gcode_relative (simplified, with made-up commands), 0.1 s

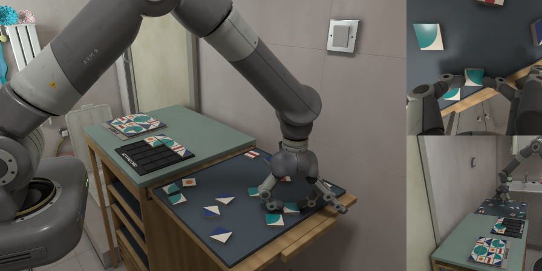R 660 4 842, 3 -1 -100, 96 -27 3, 32, tips 0 -30 158, 30 121 161, 0 26 160, -30 121 160. Base. Camera 285 -550 1341, 23 88 -41, 96 -27 -3

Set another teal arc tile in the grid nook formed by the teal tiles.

G91 G1 X0.0 Y0.0 Z1.6 A0.0 B0.0 C0.0 S16.9
M100 (index) 0.0 -0.4 1.3
M100 (ring) 0.0 -1.3 0.3
